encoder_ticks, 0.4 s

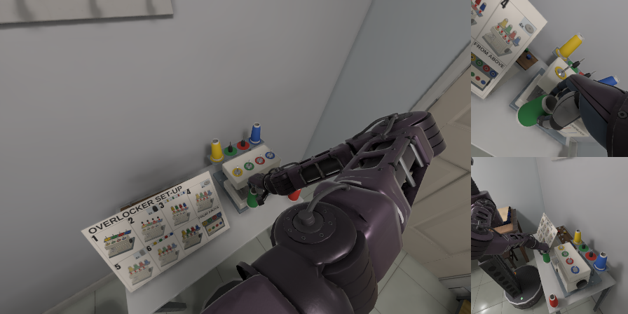R joints 54 101 -104 137 6 -44 92, 288 -347 206, -1 0 -100, 98 -20 -1, 23, tips 12 15 104, 13 64 105, 5 37 55, -8 34 49, -18 34 44. Torso joints 770. Base. Head -45 46. Camera 106 -60 753, 49 -49 -72, -71 -71 0
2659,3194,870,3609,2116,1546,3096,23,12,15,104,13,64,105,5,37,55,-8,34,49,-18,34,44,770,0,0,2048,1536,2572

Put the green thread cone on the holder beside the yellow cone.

2751,3258,1106,3613,2564,1412,2882,8,13,28,102,14,52,103,5,37,53,-8,34,48,-17,34,45,771,0,0,2048,1538,2572
